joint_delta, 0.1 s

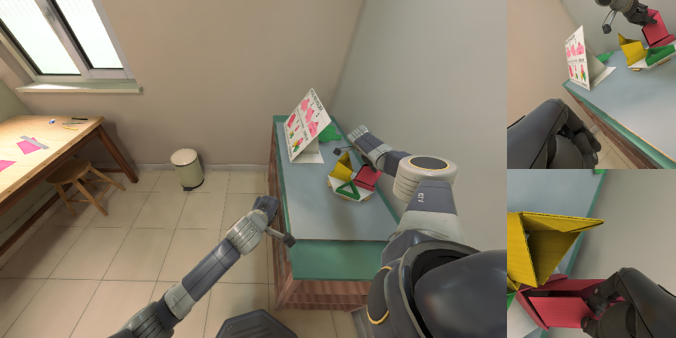R joints 46 82 -107 24 54 -63 22, 530 -683 127, -52 -41 -75, 73 -67 -15, 0, tips 15 40 124, 24 50 125, 6 52 125, -10 43 56, -22 42 51. L joints -10 23 -50 97 -5 -59 33, 425 -172 114, 22 -26 -94, -77 54 -33, 0, tips 21 -44 80, 17 -48 125, 6 -43 75, -10 -40 66, -22 -39 59. Torso joints 589. Base. Camera 113 -22 674, 70 -17 -70, -23 -97 0

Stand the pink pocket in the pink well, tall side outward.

R504500494513490500520501t502515495i498492496m499492496r500500500l501500500 Lt500500500i500500500m500500500r500500500l500500500 B500500500
